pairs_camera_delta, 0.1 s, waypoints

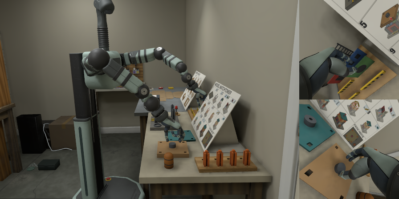R 112 185 1043, 3 97 23, 100 -2 -7, 44, tips 13 11 105, 20 67 106, 5 67 105, -8 33 56. L 342 31 1482, 3 98 22, -100 2 5, 7, tips 13 -25 105, 13 -53 105, 5 -37 62, -8 -34 56. Base. Camera 1267, -4 -98 -22

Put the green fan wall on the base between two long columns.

R: position x=+0 y=+1 z=-1 grip=+1 thumb thumb_x=+0 thumb_y=+0 thumb_z=+0 index index_x=+0 index_y=+0 index_z=+0 middle middle_x=+0 middle_y=+1 middle_z=+0 ring ring_x=+0 ring_y=+0 ring_z=+0 | L: position x=+2 y=+14 z=+6 grip=+1 thumb thumb_x=+0 thumb_y=+1 thumb_z=+0 index index_x=+0 index_y=+0 index_z=+0 middle middle_x=+1 middle_y=+0 middle_z=+0 ring ring_x=+0 ring_y=+0 ring_z=-1 | base forward=+0 left=+0 turn_left=+0.0
